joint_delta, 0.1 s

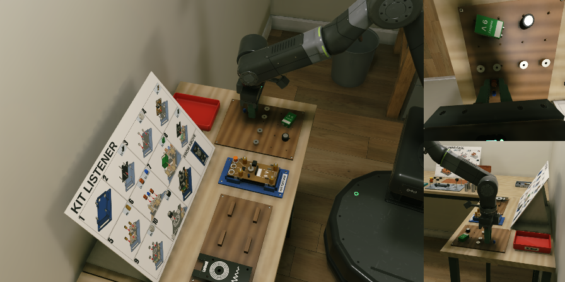R joints 75 45 74 0 61 9, 142 -560 19, 0 0 -100, 99 10 0, 19. Torso joints 369. Camera 978 -239 995, -55 -31 -78, -41 91 -8

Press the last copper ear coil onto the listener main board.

R500499501500500500481
